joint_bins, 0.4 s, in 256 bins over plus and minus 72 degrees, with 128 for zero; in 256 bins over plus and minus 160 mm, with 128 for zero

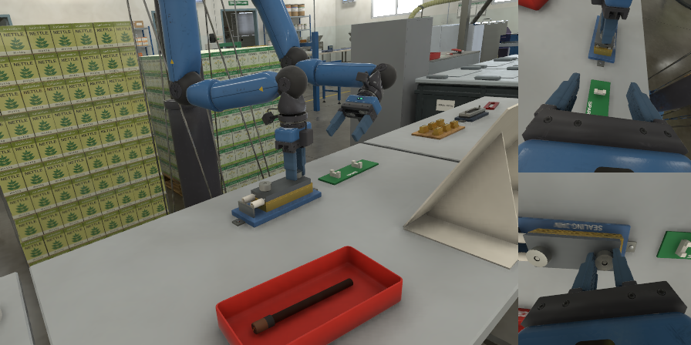R joints 5 -11 110 0 -99 6, 366 -240 69, 0 0 -100, 20 98 0, 29. L joints -14 17 70 53 -98 81, 445 -60 129, -36 -73 -59, -90 44 0, 80. Torso joints 841. Base. Camera 667 -1016 390, -43 83 -35, 90 43 -8

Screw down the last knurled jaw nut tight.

128 128 128 128 128 213 54 128 128 128 128 128 128 216 128 128 128 128
